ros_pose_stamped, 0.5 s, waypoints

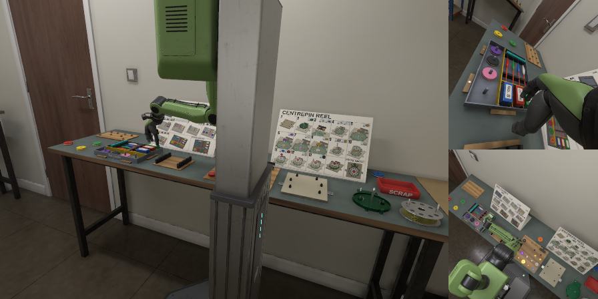R 473 -359 91, -6 -9 -99, 88 -47 -1, 59, tips 15 10 125, 24 84 126, 6 83 125, -10 40 66. Base. Camera -268 609 455, 33 -89 -32, -93 -35 3
pose: {position: {x: 0.4726, y: -0.3591, z: 0.0906}, orientation: {x: 0.856, y: 0.514, z: -0.051, w: 0.024}}
gripper: {position: 0.0586}
thumb: {thumb_x: 0.0147, thumb_y: 0.0099, thumb_z: 0.1246}
index: {index_x: 0.0238, index_y: 0.0837, index_z: 0.1256}
middle: {middle_x: 0.0061, middle_y: 0.0834, middle_z: 0.1253}
ring: {ring_x: -0.0102, ring_y: 0.0403, ring_z: 0.0656}
base: {forward: 0.0000, left: 0.0000, turn_left: 0.000}

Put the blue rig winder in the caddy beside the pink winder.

pose: {position: {x: 0.4182, y: -0.3663, z: 0.1088}, orientation: {x: 0.863, y: 0.499, z: -0.072, w: 0.031}}
thumb: {thumb_x: 0.0148, thumb_y: 0.0092, thumb_z: 0.1246}
index: {index_x: 0.0237, index_y: 0.0833, index_z: 0.1256}
middle: {middle_x: 0.0061, middle_y: 0.0836, middle_z: 0.1254}
ring: {ring_x: -0.0102, ring_y: 0.0403, ring_z: 0.0657}
base: {forward: -0.0002, left: 0.0000, turn_left: 0.000}
